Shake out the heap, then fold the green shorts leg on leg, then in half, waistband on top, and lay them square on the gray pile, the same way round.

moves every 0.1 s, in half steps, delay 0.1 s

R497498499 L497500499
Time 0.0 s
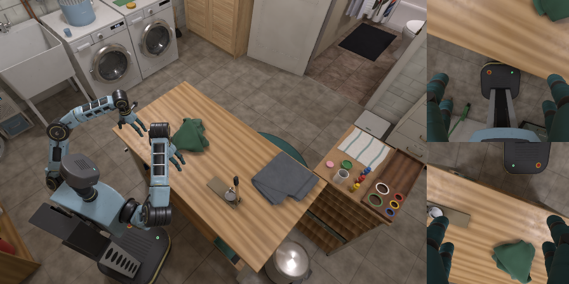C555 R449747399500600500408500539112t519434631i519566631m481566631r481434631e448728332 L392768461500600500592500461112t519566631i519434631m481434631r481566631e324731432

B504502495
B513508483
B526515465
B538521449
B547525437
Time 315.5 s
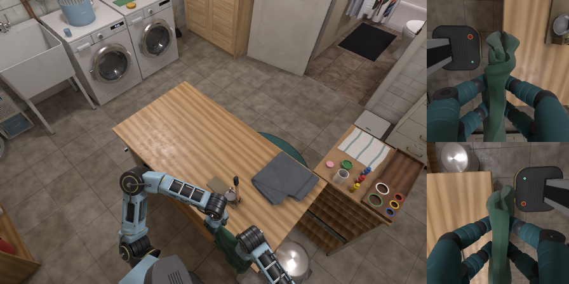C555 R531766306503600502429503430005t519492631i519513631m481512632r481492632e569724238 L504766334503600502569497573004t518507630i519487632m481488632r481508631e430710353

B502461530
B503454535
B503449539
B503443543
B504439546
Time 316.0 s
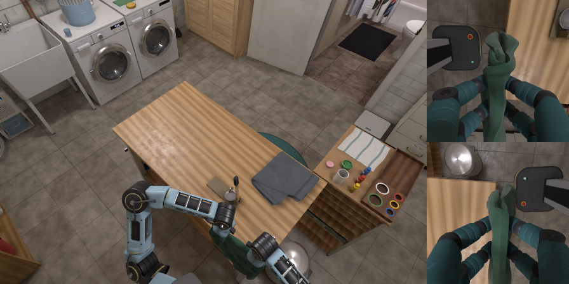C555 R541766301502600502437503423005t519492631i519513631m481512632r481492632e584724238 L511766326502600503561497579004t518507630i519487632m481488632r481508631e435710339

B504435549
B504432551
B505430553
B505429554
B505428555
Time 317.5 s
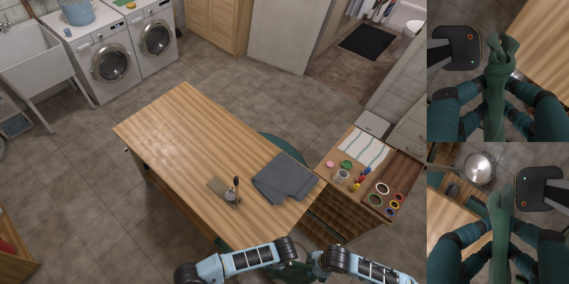C555 R596766293500600504485504401004t519492631i519513631m481512632r481492632e666724261 L557766299500600504512496599004t518507630i519487632m481488632r481507631e485710270

B501471522
B501478516
B500486510
B501493505
B505492508
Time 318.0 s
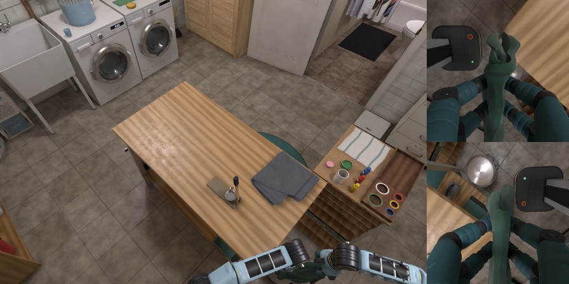C555 R603766294500600504491504400004t519492631i519513631m481512632r481492632e673724266 L563766297500600504506496600004t518507630i519487632m481488632r481507631e492710265

B513481518
B522468529
B527460535
B527460535
B522467529
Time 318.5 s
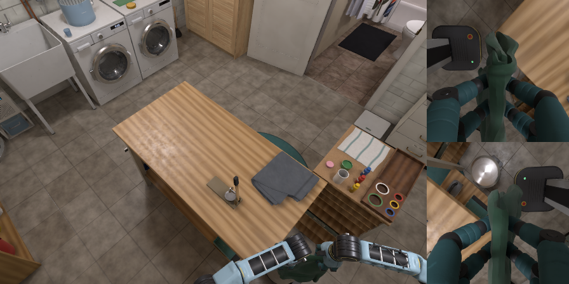C555 R609766305500600504499504400004t519492631i519513631m481512632r481492632e682725285 L569766305500600503497497600004t518507630i519487632m481488632r481507631e503710267

B513481518
hold
hold
B500500501
B501497502
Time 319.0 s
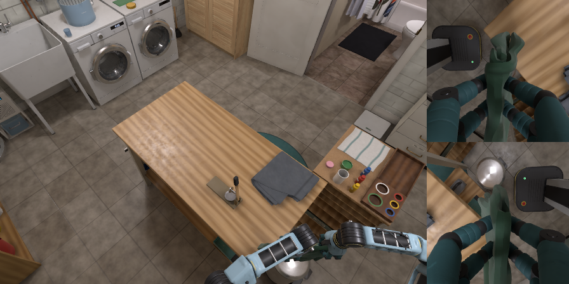C555 R610766310500600504504504400004t519493631i519513631m481512632r481492632e684724291 L571766308500600504493496600004t518507630i519487632m481488632r481507631e505711267

B502495503
B503495503
B504495505
B504494506
B504493506
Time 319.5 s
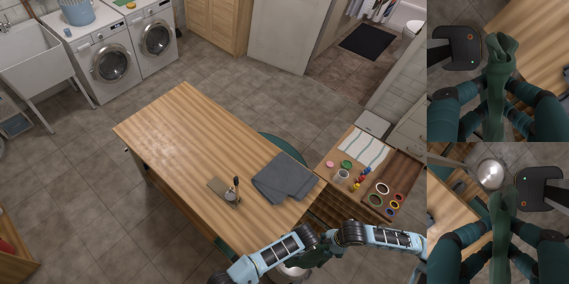C555 R612766312500600503505503400004t519493631i519513631m481512632r481492632e686724293 L573766310499600503492497600004t518507630i519487632m481488632r481507631e507710268

B505493506
B505492507
B505491508
B506491508
B506491508
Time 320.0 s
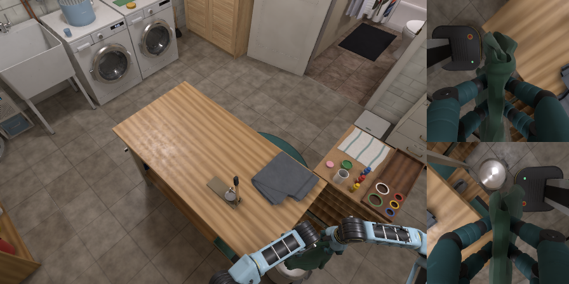C555 R613766315500600504507504400004t519493631i519513631m481512632r481492632e688724300 L574766312500600503489497599004t518507630i519487632m481488632r481507631e510710268

B506491508
B506490509
B507490509
B506490508
B506491508
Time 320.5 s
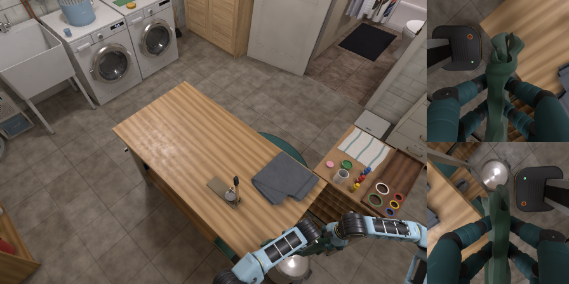C555 R615766318500600504510504401004t519493631i519513631m481512632r481492632e689724305 L575766314500600504486496599004t518507630i519487632m481488632r481507631e513710269

B506491508
B506491508
B505492507
B505492507
B505493507
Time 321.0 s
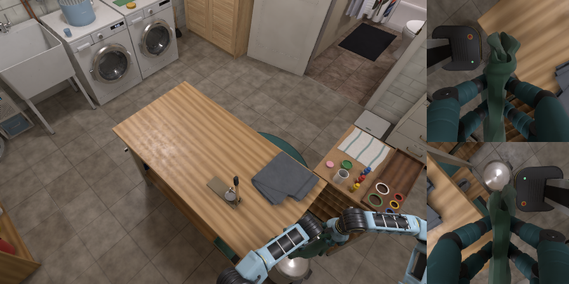C555 R616766322500600504513504401004t519493631i519513631m481512632r481492632e691724310 L577766317499600503484496599004t518507630i519487632m481488632r481507631e515710270

B504493506
B504494505
B503495505
B503496504
B502496503
